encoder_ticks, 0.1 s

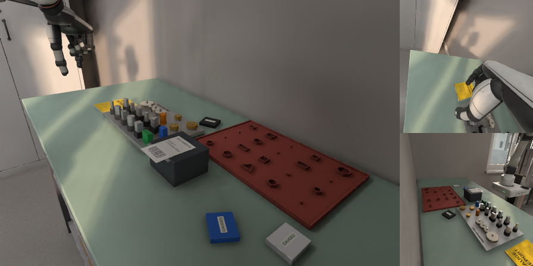R joints -55 27 78 -18 44 -1, 474 612 195, 0 0 -100, 66 75 0, 52, tips 21 16 177, 21 117 178, 9 62 105, -14 57 94, -31 56 85. Torso joints 479. Base. Camera 278 -319 394, 57 68 -46, 78 -63 3
1417,2355,2937,1844,2552,2039,52,21,16,177,21,117,178,9,62,105,-14,57,94,-31,56,85,479,0,0,2048

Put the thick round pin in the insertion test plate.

1401,2352,2943,1827,2557,2065,52,21,16,177,21,117,178,9,62,105,-14,57,94,-31,56,84,479,0,0,2048
